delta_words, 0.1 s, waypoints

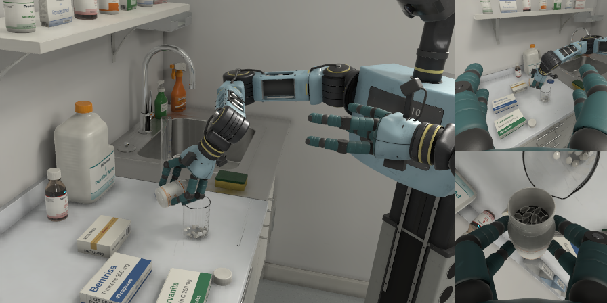R -94 525 982, -56 83 5, 58 43 -69, 41, tips 19 -28 131, 19 29 131, -19 28 131, -19 -28 131. L 195 240 717, -75 7 66, 66 6 75, 112, tips 19 66 131, 19 -66 131, -19 -66 131, -19 66 131. Camera 666, 3 39 92, 100 -7 0

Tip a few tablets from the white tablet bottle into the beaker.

R right 7 up 2 near 9 tipaway 8 ccw 11 tipleft 2 close 15t500510498i500483495m500483496r500517496 L right 0 tipaway 0
